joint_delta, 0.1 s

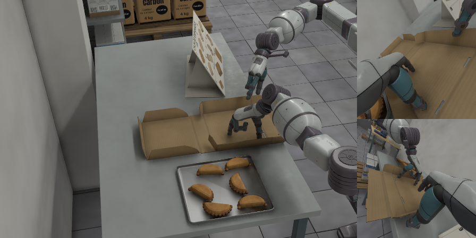R joints 126 91 -95 130 104 -31 -21, 588 -288 79, 22 26 -94, 61 71 34, 67, tips 21 -2 153, 21 118 155, 9 54 93. L joints 121 30 -90 116 53 -71 64, 688 -86 21, 0 0 -100, -89 45 0, 72, tips 20 5 153, 21 -120 154, 9 -54 83. Torso joints 295. Base. Camera 1154 1310 1195, -11 -79 -60, -98 17 -5

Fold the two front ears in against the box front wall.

R482499491494503516480501t500499500i500500500m500500500 L493500493499491504501496t501498500i501504501m500500502 B500500500
